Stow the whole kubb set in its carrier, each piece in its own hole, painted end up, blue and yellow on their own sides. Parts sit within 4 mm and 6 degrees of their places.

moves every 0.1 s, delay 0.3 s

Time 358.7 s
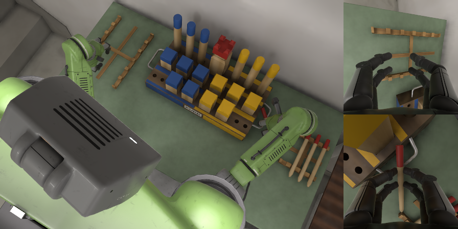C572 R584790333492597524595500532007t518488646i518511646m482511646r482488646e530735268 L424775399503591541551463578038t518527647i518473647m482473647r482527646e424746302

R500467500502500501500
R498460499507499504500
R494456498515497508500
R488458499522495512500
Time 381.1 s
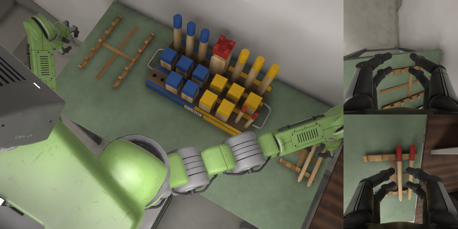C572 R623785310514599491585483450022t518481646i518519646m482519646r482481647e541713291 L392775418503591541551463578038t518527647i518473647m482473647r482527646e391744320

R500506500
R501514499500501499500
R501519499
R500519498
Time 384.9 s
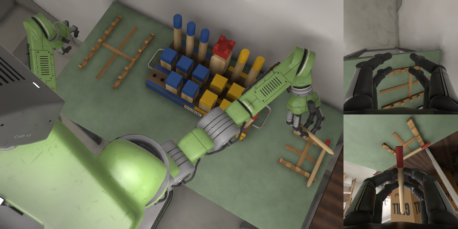C572 R602753320530573439591496541007t518488646i518512646m482512645r482489646e524715309 L391775418503591541551463578038t518527647i518473647m482473647r482527646e391744320

R467476516474481508500
R466477517474482509500
R465478517473482509500
R464480518473483509500
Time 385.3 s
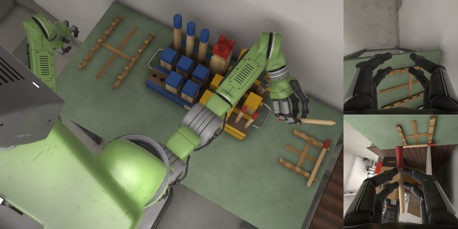C572 R588741327546550427571528564007t518488646i518512646m482512645r482489646e510719313 L391775418503591541551463578038t518527647i518473647m482473647r482527646e391744320

R462482519473484509500
R460483519473485509500e474511499 Le500499501
R459485519473485508500
R459487519472486508500
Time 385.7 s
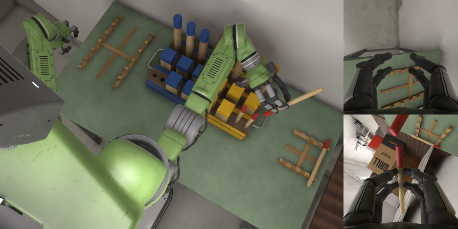C572 R574731334561529426549560563007t518488646i518512646m482512645r482489646e499723313 L391775418503591541551463578038t518527647i518473647m482473647r482527646e391744320

R458488519472487508500
R458489519472487508500
R457491519472487508500
R457493519472488508500
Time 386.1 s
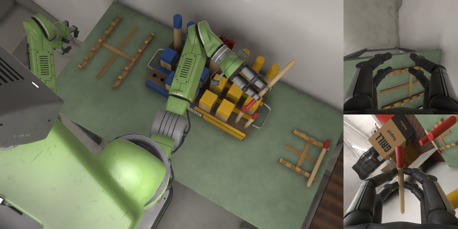C572 R557725343574509433528586542007t518488646i518512646m482512645r482489646e488726311 L391776418503591541551463578038t518527647i518473647m482473647r482527646e391744320

R457494519472489507500
R457496519472489507500
R457498518472489507500
R457499518472490508500
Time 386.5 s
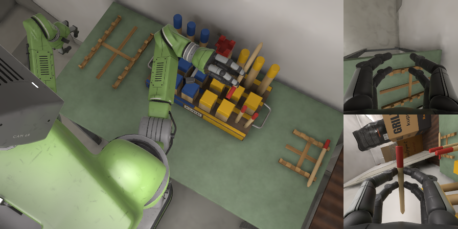C572 R539721352585494448512599507007t518488646i518512646m482512645r482489646e479727307 L391775418503591541551463578038t518527647i518473647m482473647r482527646e391744320

R457501517471491507500
R459504517470491507500
R461508517470492507500
R463511516470493507500
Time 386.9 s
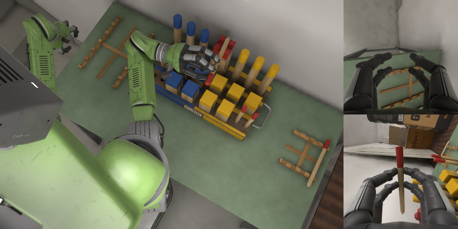C572 R523720360592486465504596473007t518488646i518512646m482512645r482489646e473726305 L391775418503591541551463578038t518527647i518473647m482473647r482527646e391744320

R465514516469493507500
R467517515469493508500e485490504
R468521515469493507500e485489505 Le500499501
R470524514469493507500e485492506
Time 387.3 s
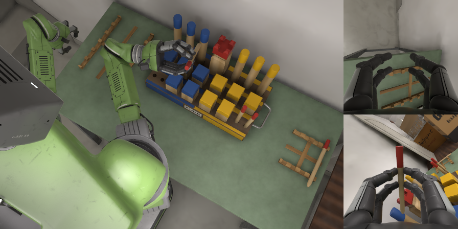C572 R506722368597484483501576434007t518488646i518512646m482512645r482489646e467723305 L391775418503591541551463578038t518527647i518473647m482473647r482527646e391744320

R473528512470493507500e487500504
R476530510472494506500e488503504 Le500501501
R480532506476495505500e490506504 Le500499501
R484530503481496505500
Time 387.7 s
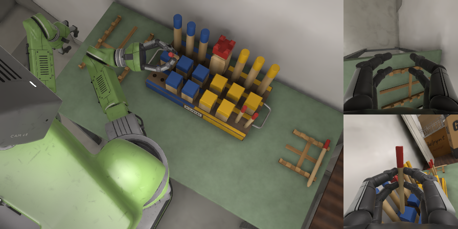C572 R492732375599489499503539408007t518488646i518512646m482512645r482489646e460720307 L391776418504591541551463578038t518527647i518473647m482473647r482527646e391744320

R489526501488497504500
R495522500495498502500
R499515499
Re500506499 Le500499500
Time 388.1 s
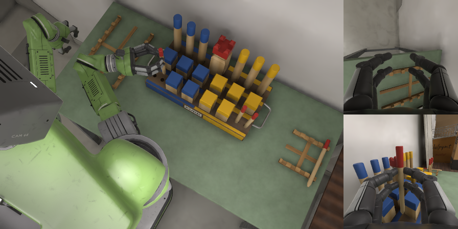C572 R483746379600498509509502400007t518488646i518512646m482512645r482489646e455722309 L391776418504591541551463578038t518527647i518473647m482473647r482527646e391744320

hold
hold
hold
hold
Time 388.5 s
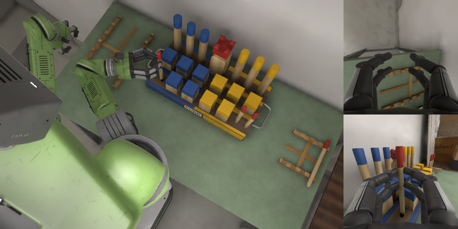C572 R482752379599499510510500401007t518488646i518512646m482512645r482489646e455724310 L391776418504591541551463578038t518527647i518473647m482473647r482527646e391743320

hold
R501500498
hold
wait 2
R501501499
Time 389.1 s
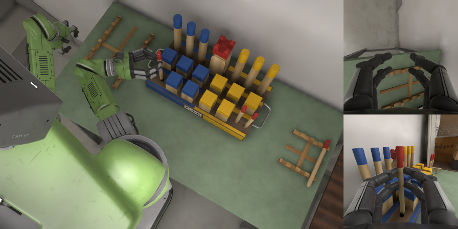C572 R482752379599500510510500401007t518488646i518512646m482512645r482489646e455724309 L391776418504591541551463578038t518527647i518473647m482473647r482527646e391743320

R501503499501500500500
R501504499
R500504499501500500500
R500505499
R501505499
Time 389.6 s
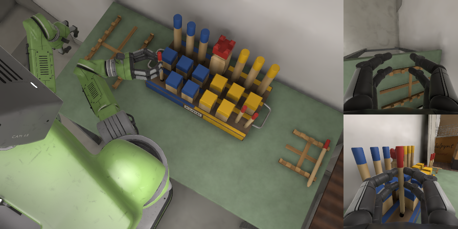C572 R482752379599500510510500401007t518488646i518512646m482512645r482489646e455724310 L391776418504591541551463578038t518527647i518473647m482473647r482527646e391743320

R501506499
R500507498r500530483
R500508498
R500510498
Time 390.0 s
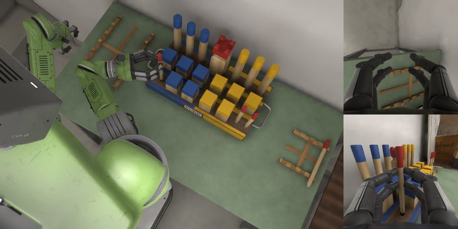C572 R482755379599499510510501401007t518488646i518512646m482512645r482489646e454725311 L391776418504591541551463578038t518527647i518473647m482473647r482527646e391743320

R501512499
R501513499
R500513499
R500511498
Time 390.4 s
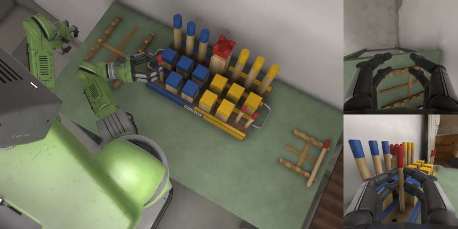C572 R482759379599499510510501401007t518488646i518512646m482512645r482489646e453725312 L391776418504591541551463578038t518527647i518473647m482473647r482527646e391743320

R500508498
R500505499
R500502499
hold
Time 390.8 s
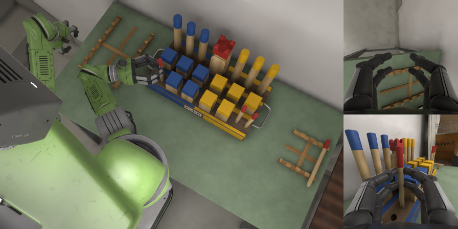C572 R482764379599499510510501401007t518488646i518512646m482512645r482489646e452726314 L391776418504591541551463578038t518527647i518473647m482473647r482527646e391743320

R501501498500500501500
hold
hold
Rt500517492i500474487m500476488r500524489
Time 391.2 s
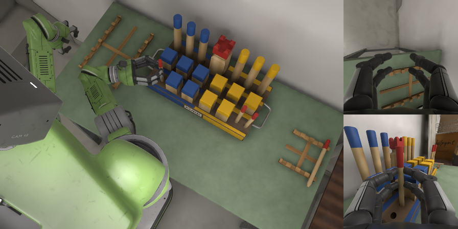C572 R482765379599499510510501401007t518488646i518512646m482512645r482489646e452726314 L391775418504591541551463578038t518527647i518473647m482473647r482527646e391743320

Rt500506498i500491497m500491497r500508497
Rt500499500i500501500m500501500r500499500
Rt500499500i500501500m500501500
Rt500499499i500501499m500501499r500499499
Rt500498499i500501499m500502499r500499499
R500499499t500496500i500503500m500504500r500497500
Rt500497500i500503500r500497500
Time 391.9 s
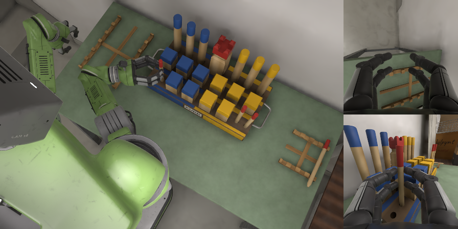C572 R483765379599500510510501401013t518486646i518514646m482515646r482486646e452726314 L391776418504591541551463578038t518527647i518473647m482473647r482527646e391743320

Ri500504500m500501500r500496500
Rt500499500i500503500m500501500r500497500
R500498499t500499501m500501501 L500498500
R495490498t500499501e500504495 L499492507499498497500e500499502
R489480498t500499501m500501501r500499501e499503492 L497484513497495493500
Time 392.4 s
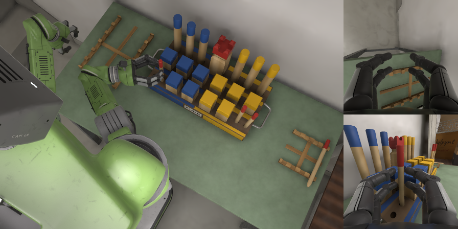C572 R482765379599500510510501401019t518482646i518517646m482518646r482483646e452726314 L391775418504591541551463578038t518527647i518473647m482473647r482527646e391743320

R483470497e499500495 L493472514496493488500e496496533
R481463497501500500500e496494494 L490461511497491485500
R490455496505502502500e501492491 L488451503499489483500e496494516
R506449495510505505500 L487443497500488481500
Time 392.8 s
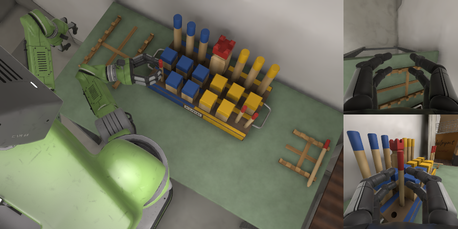C572 R480761379599500510510501401022t518481647i518519646m482519647r482481646e452727312 L391773421507592539547462580038t518527647i518473647m482473647r482527646e391742324

R530459492513509507500 L488444492500489482500
R549472490515512508500 L490449492500490484500
R559485488515515508500 L492459493500492487500
R562492486515517508500 L494469495500494490500
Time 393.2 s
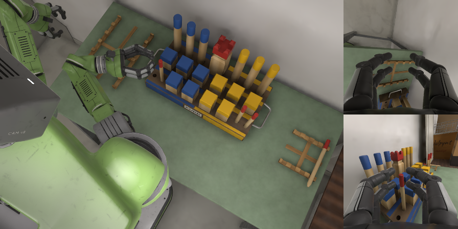C572 R476744378600504508508508401022t518481647i518519646m482519647r482481647e453724308 L386754424523589540524455586038t518527647i518473647m482473647r482527646e388738334

R562497484515517507500 L496483496499497494500
R561499482514517507500
R560501481514517507500
R561502480514518507500
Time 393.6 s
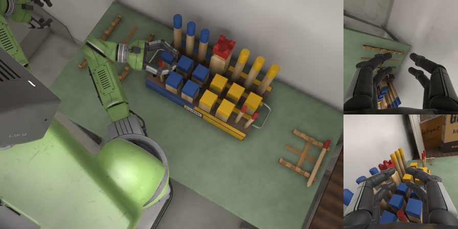C572 R502736372598518488482531407022t518481647i518519646m482519647r482481647e466724306 L383735421535582544503452587038t518527647i518473647m482473647r482527646e383732339

R561504478514518507500
R560505477515517507500
R559505476515516507500
R559506474515516507500
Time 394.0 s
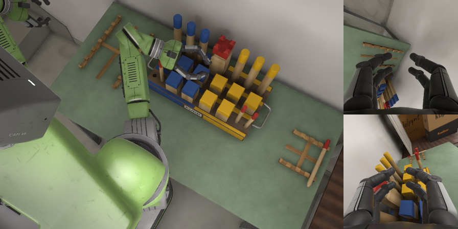C572 R523736365591530471460544419022t518481647i518519646m482519647r482481647e473723307 L382734421536582544503452588038t518527647i518473647m482473647r482527646e383732339

R558507473515517507500
R558510472515516507500
R557512471515515506500
R556515470515515505500
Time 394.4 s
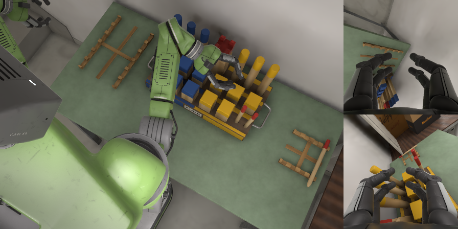C572 R548739356578547459438553442022t518481647i518519646m482519647r482481647e484722307 L382734421536583544503452588038t518527647i518473647m482473647r482527646e383732339

R555518469515515505500
R554521469516515505500
R552523469516514505500
R551525468516513505500 L500499499
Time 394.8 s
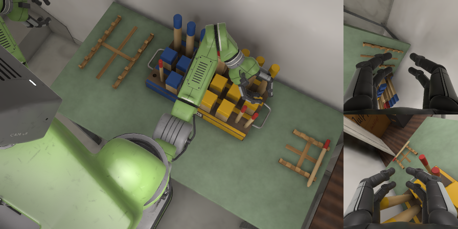C572 R571744344563562454423556470022t518481647i518519646m482519647r482481647e496720306 L382734421536583544503452588038t518527647i518473647m482473647r482527646e383732339

R550527467516513505500
R549528467517513504500
R548529466517513503500
R547530466517513503500
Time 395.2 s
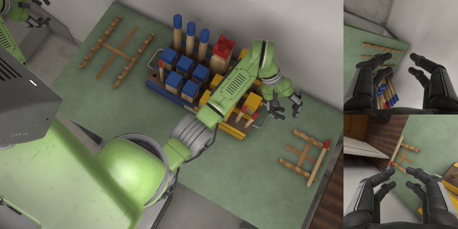C572 R595756331546578458414552502022t518481647i518519646m482519647r482481647e513717303 L382734421536583544503452588038t518527647i518473647m482473647r482527646e383732339

R544531466517512502500
R540531468516511502500
R533530472513509501500
R526528477510507500500
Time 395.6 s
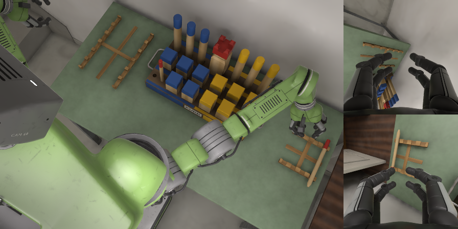C572 R614768318534589470415543530022t518481647i518519646m482519647r482481647e528715297 L383734421536582544503452588038t518527647i518473647m482473647r482527646e383732339

R516526485506504499500
R509521492503501499500
R503513496
hold
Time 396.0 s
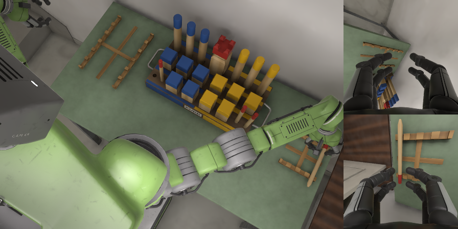C572 R627781308529594481419534547022t518481647i518519646m482519647r482481647e538712292 L383734421536583544503452588038t518527647i518473647m482473647r482527646e383732339

R499500499
hold
hold
hold
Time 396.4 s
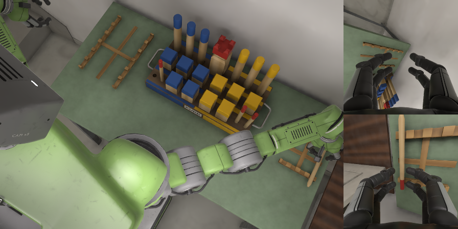C572 R629785307529594483419534547022t518481647i518519646m482519647r482481647e539713292 L383734421536583544503452588038t518527647i518473647m482473647r482527646e383732339

R499499500
R498499500
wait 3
R501506499500501500500
R503513498
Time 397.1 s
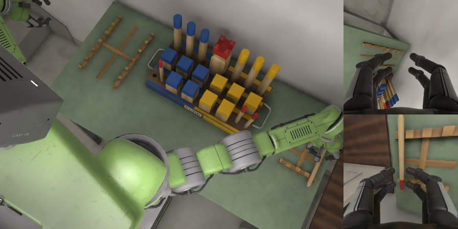C572 R629785307530594483419534547022t518481647i518519646m482519647r482481647e539713292 L383734421536583544503452588038t518527647i518473647m482473647r482527646e383732339

R504517497
R505517497
R504515497e509498501
R502510498
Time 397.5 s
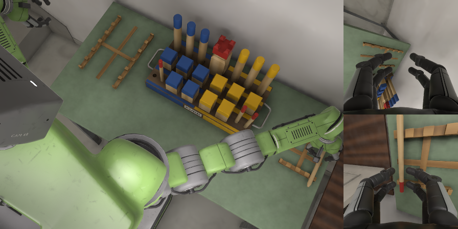C572 R630789306529594482419534548022t518481647i518519646m482519647r482481647e540712292 L383734421536583544503452588038t518527647i518473647m482473647r482527646e383732339

R500504499
hold
hold
hold
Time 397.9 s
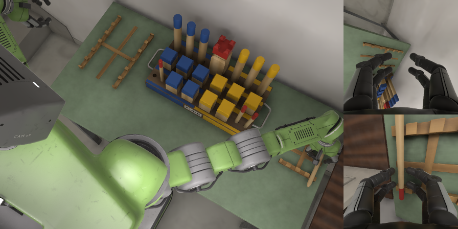C572 R632795306529594482419534548022t518481647i518519646m482519647r482481647e544711293 L383734421536583544503452588038t518527647i518473647m482473647r482527646e383732339

hold
Rt500506500i500496501m500495500r500506500
hold
R499499499t500506500i500495500m500495500r500506500
Rt500506500i500494500m500495500r500506500
Rt500501500i500494500m500495500r500506500
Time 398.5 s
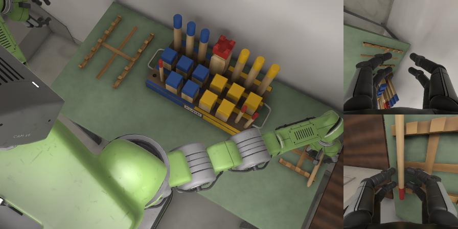C572 R632795306529594482419534548017t518484647i518517647m482517647r482483647e544711293 L383734421536583544503452588038t518527647i518473647m482473647r482527646e383732339

Rt500505498i500493497m500494497r500507497
Rt500514493i500481490m500481490r500519490
Rt500522488i500471483m500470483r500530482
R499494500t500524487i500468481m500467481r500532480
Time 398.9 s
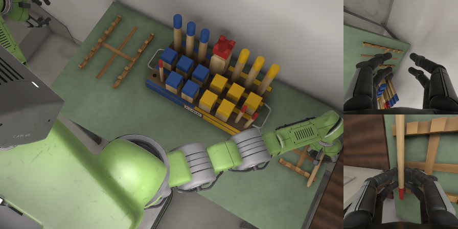C572 R632795306529594482419534548011t518487647i518514648m482514647r482488648e544711293 L383734421536583544503452588038t518527647i518473647m482473647r482527646e383732339

R498484500i500468481
R498473502r500531481
R495465505501501499500r500531482
R490458513502502497500
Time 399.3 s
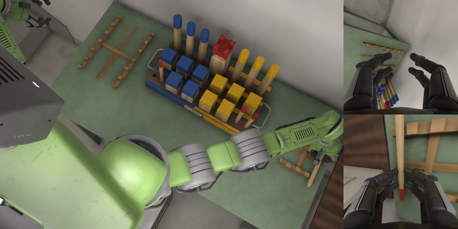C572 R632793306529594483419534548007t518489646i518513646m482513646r482489646e543711292 L383734421536583544503452588038t518527647i518473647m482473647r482527646e383732339

R483454522503504494500
R477453530505505492500
R472453535506505490500
R468454537507505490500
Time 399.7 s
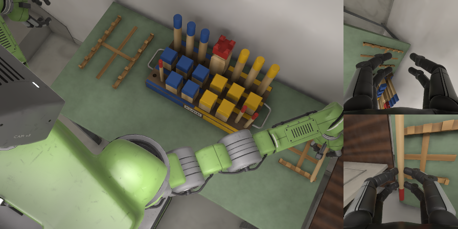C572 R629779309532593484421536550007t518489646i518513646m482513646r482489646e539712292 L383734421536583544503452588038t518527647i518473647m482473647r482527646e383732339

R466456536508505490500
R464458535508505490500
R462460535509504489500e469507504
R460461535509504489500e469507504
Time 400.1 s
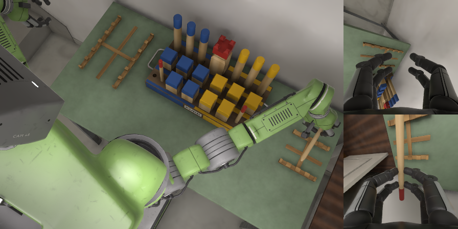C572 R616757326547588491432542560007t518489646i518513646m482513646r482489646e521716294 L383734421536583544503452588038t518527647i518473647m482473647r482527646e383732339

R458462534510504490500e471504504
R456463534510504490500e472502503
R454466533511504490500e473503502
R452471533511503491500e474505502
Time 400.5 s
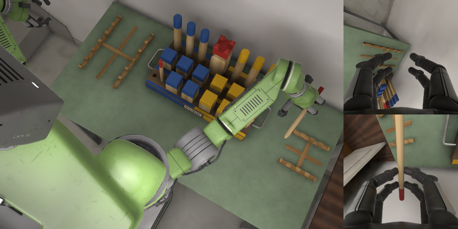C572 R600740341560580499443543570007t518489646i518513646m482513646r482489646e508719295 L383734421536583544503452588038t518527647i518473647m482473647r482527646e383732339

R450475533512503491500
R447480533512502491500
R444486532512502492500
R442492531511501492500
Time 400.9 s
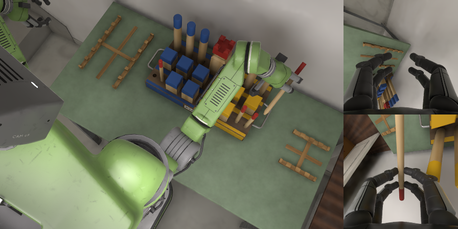C572 R580727355571570508452539579007t518489646i518513646m482513646r482489646e496721295 L382734421536583544503452588038t518527647i518473647m482473647r482527646e383732339

R441496530512501492500
R440500528512500492500
R440502526512499492500
R439505524513498492500
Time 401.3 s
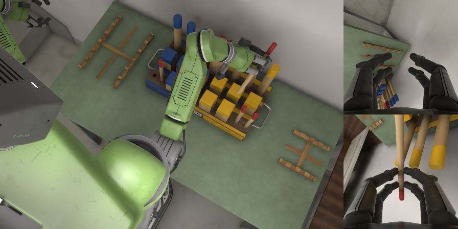C572 R557723368579559517458530586007t518489646i518513646m482513646r482489646e485724294 L382734421536583544503452588038t518527647i518473647m482473647r482527646e383732339

R438506522513497492500
R438508520513496492500
R438509518514496492500
R438511515514495492500
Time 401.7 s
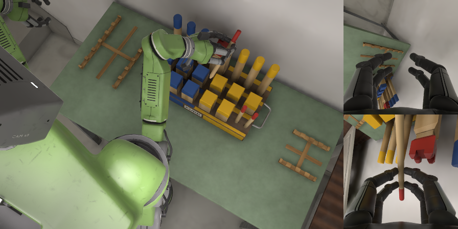C572 R531724379584545529459519589007t518489646i518513646m482513646r482489646e477728291 L382734421536583544503452588038t518527647i518473647m482473647r482527646e383732339

R437513513514494491500
R437516509514493491500
R438518504513492491500
R442523497511492490500
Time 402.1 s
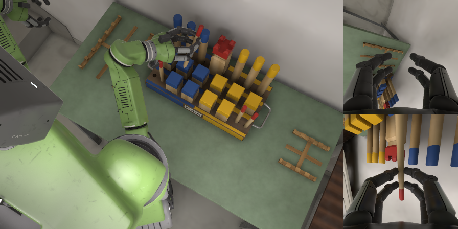C572 R505728386587528541455507589007t518489646i518513646m482513646r482489646e471732289 L382734421536583544503452588038t518527647i518473647m482473647r482527646e383732339

R448529490509492489500
R462534487506493490500
R478537488504494493500
R491534492502496496500
